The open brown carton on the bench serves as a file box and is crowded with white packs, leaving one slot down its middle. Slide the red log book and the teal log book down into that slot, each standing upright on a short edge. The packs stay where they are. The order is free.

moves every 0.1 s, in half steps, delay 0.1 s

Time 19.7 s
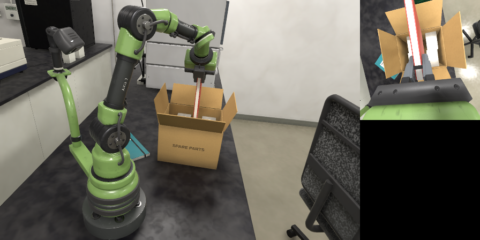C528 R523562443510579561599499485014

R501538504
R501542504
R501546504
R502550502
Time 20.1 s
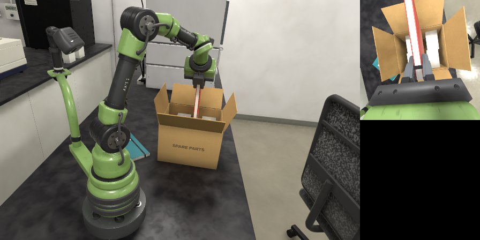C528 R523568444510579561599499485014

R502556502
R504560501
R504562501
R506564501498500502500
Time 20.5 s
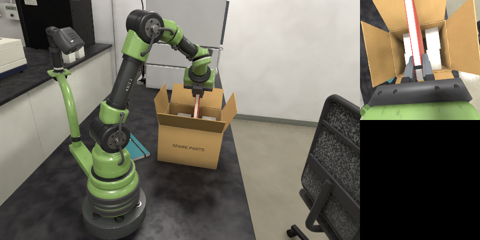C528 R523578444510579561599499485014

R506564501
R506564501
R506560501
R506556501
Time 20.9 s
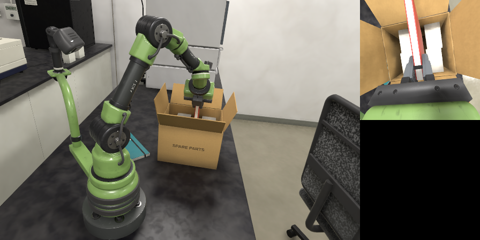C528 R524589445509579560599500485014

R506548499
R504542499
R504532499
R502526500502500500500
